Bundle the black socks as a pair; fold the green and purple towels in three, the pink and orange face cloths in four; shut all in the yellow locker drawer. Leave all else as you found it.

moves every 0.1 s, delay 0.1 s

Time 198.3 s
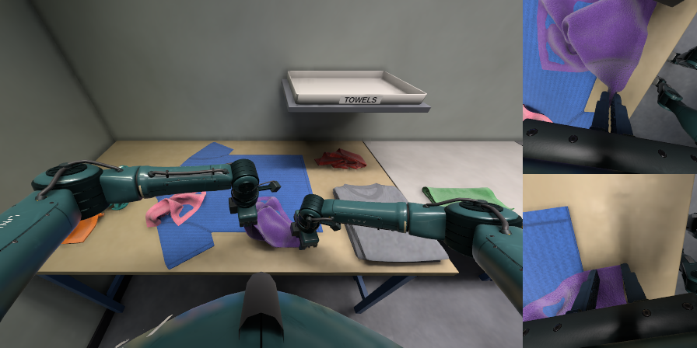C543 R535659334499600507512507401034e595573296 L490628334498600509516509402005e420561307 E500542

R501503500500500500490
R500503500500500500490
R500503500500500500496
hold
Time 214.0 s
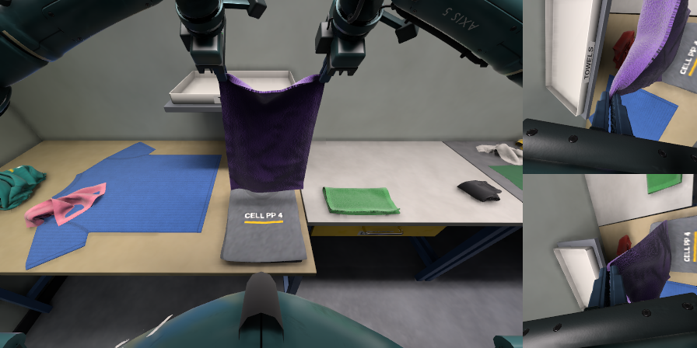C543 R536533369501577564499564423003e594520300 L478532370500577564500564423005e412516303 E500542

B500457500
B500457500
B500458500
B500458500
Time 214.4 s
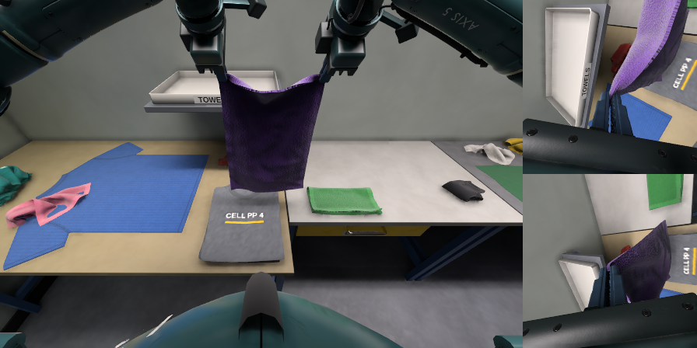C543 R536533369501577564499564423003e594520300 L478532370500577564500564423005e412516303 E500542

B500458500
B500458500
B500458500
B500459500
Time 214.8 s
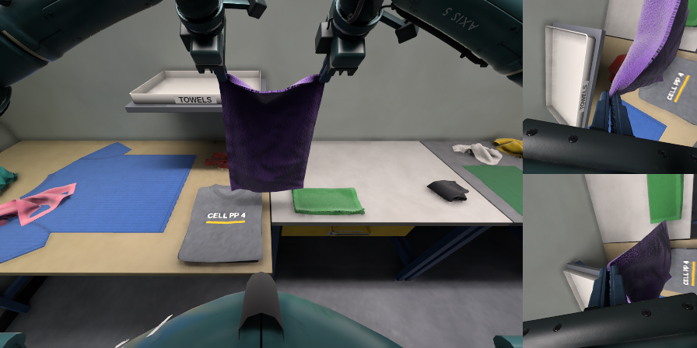C543 R536533369501577564499564423003e594520300 L478532370500577564500564423005e412516304 E500542

B500460500
B500461500
B500461500
B501462499
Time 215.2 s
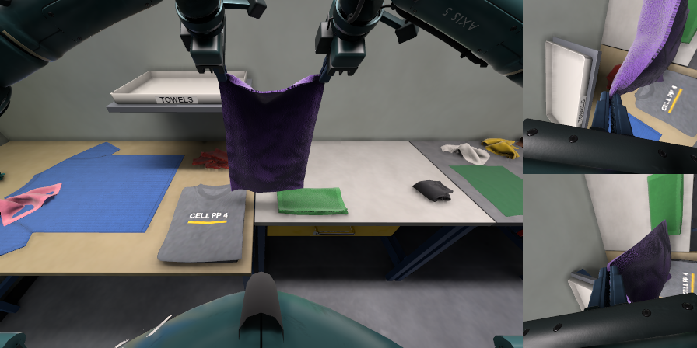C543 R536533369501577564499564423003e594520300 L478532370500577564500564423005e413516304 E500542

B501463499
B500464500
B500465501
B500465500
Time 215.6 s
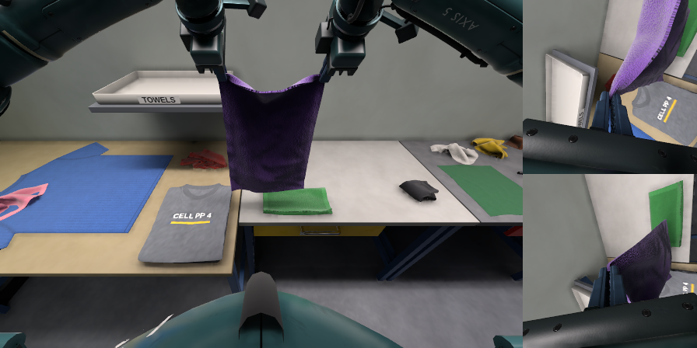C543 R536533369501577564499564423003e595520300 L478532370500577564500564423005e413516303 E500542

B500467500
B500468500
B500469500
B500471500
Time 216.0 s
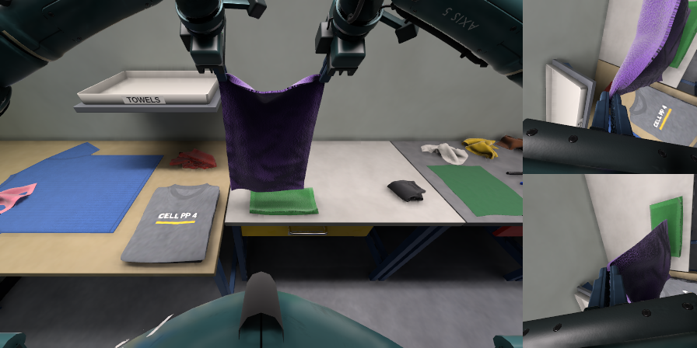C543 R536533369501577564499564423003e595520300 L478532370500577564500564423005e413516303 E500542

B500472500
B500473500
B500474500
B500476500
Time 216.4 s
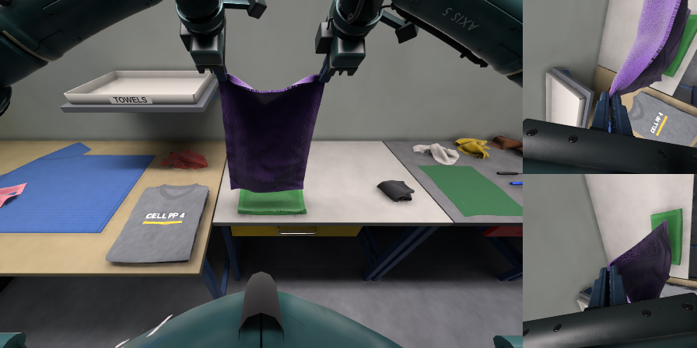C543 R536533369501577564499564423003e595520300 L478532370500577564499564423005e413516303 E500542

B500477500
B500479500
B500480500
B500481500
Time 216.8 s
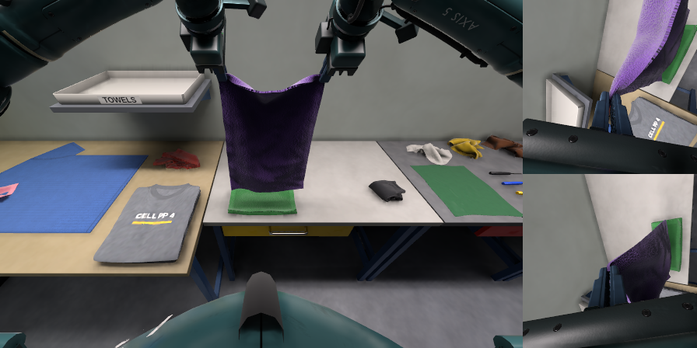C543 R536533369500577564499564423003e595520300 L478532370500577564499564423005e413516304 E500542

B500482500
B500484500
B500486500
B500488500
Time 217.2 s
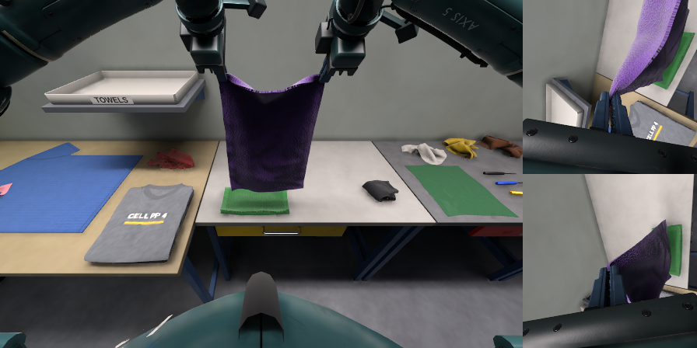C543 R536533369500577564499564423003e595520300 L478532370500577564499564423005e414516303 E500542

B500490500
B500491500
B500493500
B500494500
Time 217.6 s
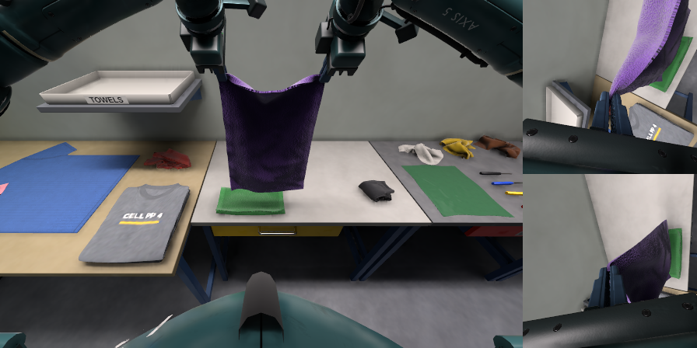C543 R536533369501577564499564423003e596520300 L478532370500577564500564423005e414516304 E500542

B500496500
hold
B500499500
B501496500
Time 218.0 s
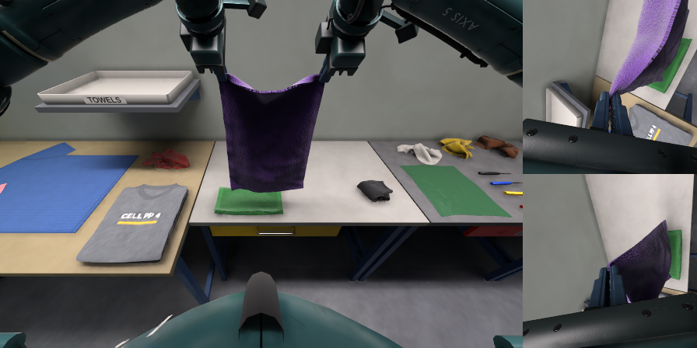C543 R536533369500577564499564423003e596520300 L478532370500577564499564423005e414516303 E500542

B503492500
B506486500
B508481500
B510476500
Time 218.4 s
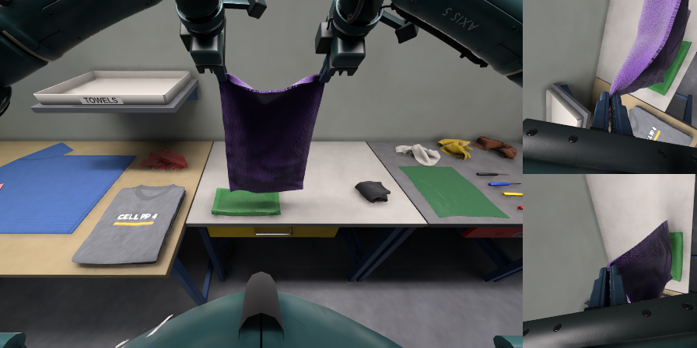C543 R536533369501576564499564424003e596520300 L479532370501577564500564423005e414516303 E500542

B511473500
B512469500
B513466500
B514464500
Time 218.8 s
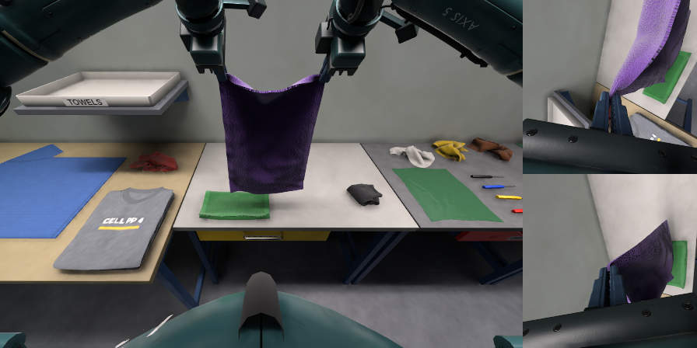C543 R536533369501577564499564423003e595520299 L478532370500577564500564423005e413516303 E500542

B515462500
B515462500
B515462500
B515462500
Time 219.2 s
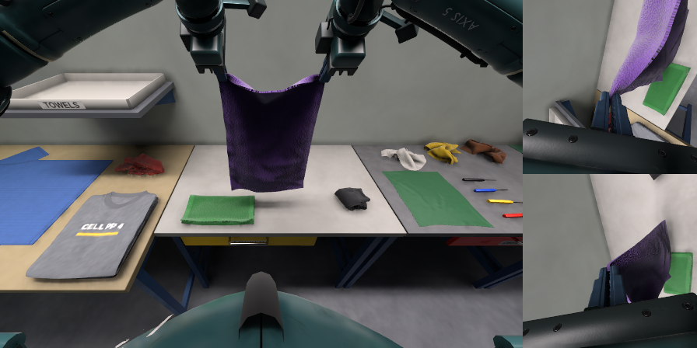C543 R536533369501577564499564423003e594520299 L478532370500577564500564423005e413516303 E500542

B514464500
B514465499
B512469500
B511472500
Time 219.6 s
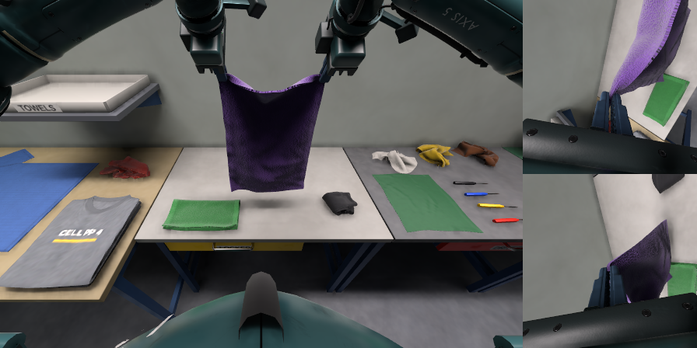C543 R536533369501577564499564423003e595520299 L478532370500577564500564423005e413516303 E500542

B509476500
L499500499 B508480500
B506485500
B504491500
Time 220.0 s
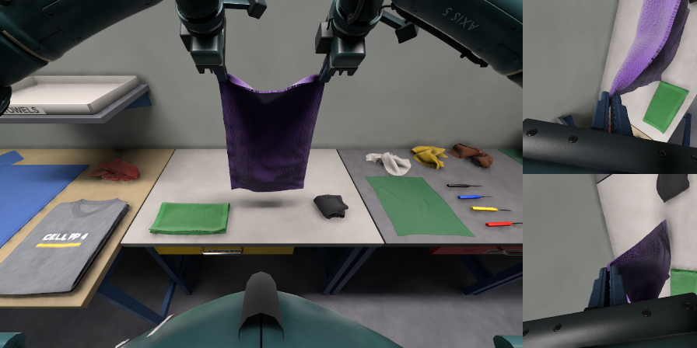C543 R536533369500577564499564423003e595520300 L479532369500577564499564423005e414516303 E500542

hold
B507499500
B520497500
B536495500
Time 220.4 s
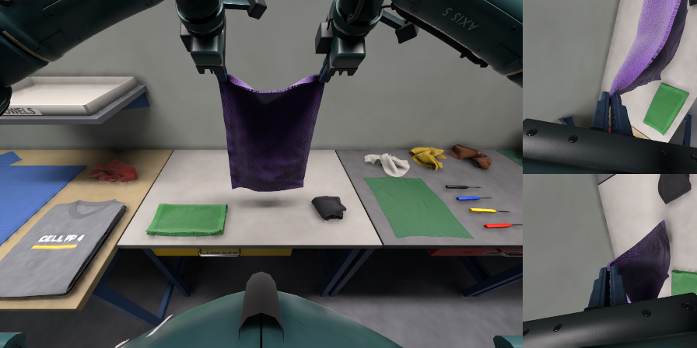C542 R536532369501576565499565424003e597520300 L479532370500576564500564424005e415516304 E500542

B550493500
B558492500
B559491500
B556492500
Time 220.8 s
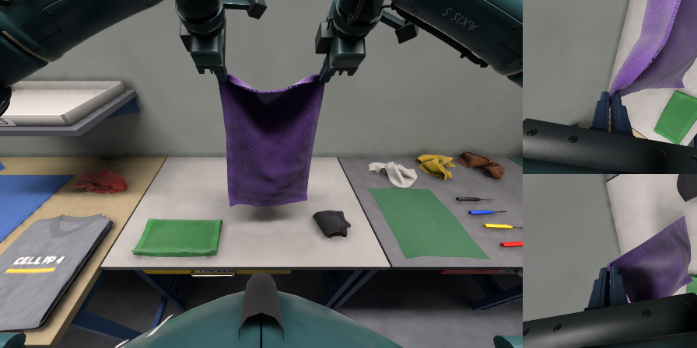C543 R536533369501577564499564423003e596520297 L478532369500577564500564423005e414516300 E500542

B548493500
B536495500
B521497500
hold
